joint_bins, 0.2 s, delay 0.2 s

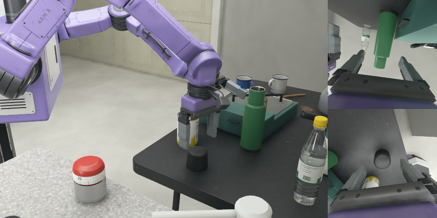R joints 145 4 0 98 10 -55 -105, 525 -264 699, 0 0 -100, -86 -51 0, 94. L joints 104 9 55 76 -56 12 -15, 664 -132 752, 56 -78 -28, 81 59 0, 94. Torso joints 478. Camera 312 -1014 1118, 14 91 -40, 99 -16 0

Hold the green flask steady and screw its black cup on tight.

120 128 128 128 125 138 126 255 101 118 157 98 106 108 131 255 128
